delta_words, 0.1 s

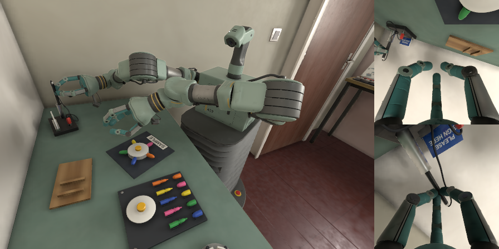R -483 341 657, -73 3 -68, 34 -85 -40, 4, tips 0 -6 147, 13 8 147, -7 4 147. L -210 347 466, -85 50 -16, 50 69 -52, 20, tips 0 18 146, 16 -9 146, -15 -9 147. Base. Camera 1324, 5 57 82, 100 -10 0

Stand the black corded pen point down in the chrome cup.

R down 10 tipaway 0 close 4t500507497i492495496m507496496 L right 0 open 1t500500500i500500500m500501500 B500500500
